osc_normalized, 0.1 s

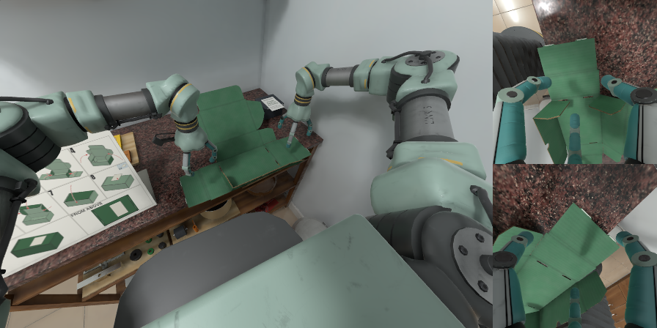R 518 -447 896, -4 5 -100, -97 -23 3, 136, tips 0 -76 147, 66 38 147, -66 38 147. L 491 -26 945, 0 6 -100, 92 40 2, 84, tips 0 54 147, 42 -24 147, -42 -24 147. Base. Head -24 51. Camera 95 -34 1386, 56 -25 -79, -41 -91 0

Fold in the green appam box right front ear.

[-0.001, 0.005, -0.060, -0.001, 0.002, 0.010, -0.92, 0.000, 0.000, 0.000, 0.000, 0.000, 0.000, 0.000, 0.000, 0.000, -0.007, -0.040, 0.008, -0.029, 0.007, -0.108, -0.06, 0.000, -0.016, 0.000, 0.000, 0.000, 0.000, 0.000, 0.000, 0.000, 0.000, 0.000, 0.000, 0.000, 0.000]
